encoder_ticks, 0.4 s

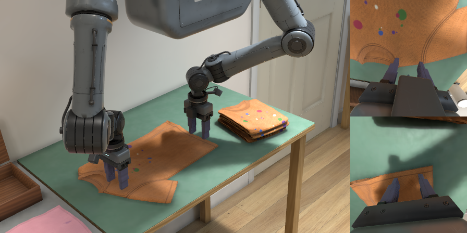R joints -28 25 -22 105 -25 -67 -38, 186 -207 41, 0 0 -100, -100 -6 0, 51. L joints -26 28 -33 106 -15 -68 -31, 166 171 42, 0 0 -100, -100 -6 0, 51. Torso joints 637. Base. Camera -930 877 973, 66 -58 -49, -68 -73 -5
1730,2334,1793,3237,1761,1286,1616,51,1748,2361,1671,3249,1877,1276,1695,51,637,0,0,2048

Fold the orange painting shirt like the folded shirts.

1755,2342,1758,3188,1797,1319,1607,51,1768,2359,1647,3200,1898,1314,1690,51,637,0,0,2048
